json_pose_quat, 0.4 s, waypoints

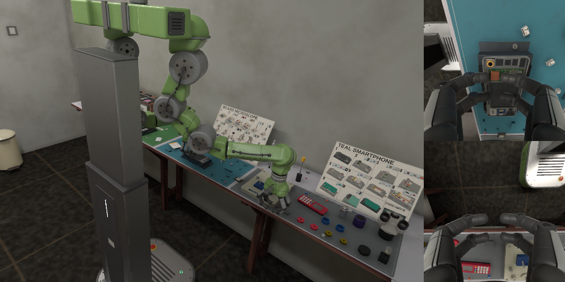R 249 -527 99, 0 0 -100, -1 100 0, 18, tips 18 -17 131, 18 17 131, -18 17 130, -18 -17 130. L 415 81 33, 1 -15 -99, 100 -3 1, 15, tips 19 16 131, 18 -16 131, -18 -13 130, -18 13 130. Base. Camera -580 -835 807, 71 55 -45, 64 -77 7
{"right": {"position": [0.249, -0.527, 0.099], "rotation": [0.001, -0.004, 1.000, 0.002], "gripper": 0.018, "thumb": [0.018, -0.017, 0.131], "index": [0.018, 0.017, 0.131], "middle": [-0.018, 0.017, 0.130], "ring": [-0.018, -0.017, 0.130]}, "left": {"position": [0.415, 0.081, 0.033], "rotation": [0.056, 0.717, 0.693, -0.050], "gripper": 0.015, "thumb": [0.019, 0.016, 0.131], "index": [0.018, -0.016, 0.131], "middle": [-0.018, -0.013, 0.130], "ring": [-0.018, 0.013, 0.130]}, "base": [0.000, 0.000, 0.000]}

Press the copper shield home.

{"right": {"position": [0.250, -0.527, 0.099], "thumb": [0.018, -0.017, 0.130], "index": [0.018, 0.016, 0.130]}, "left": {"position": [0.415, 0.079, 0.033], "rotation": [0.024, 0.709, 0.704, -0.021], "gripper": 0.001, "thumb": [0.019, 0.008, 0.131], "index": [0.018, -0.008, 0.131], "middle": [-0.018, -0.006, 0.131], "ring": [-0.018, 0.006, 0.131]}}
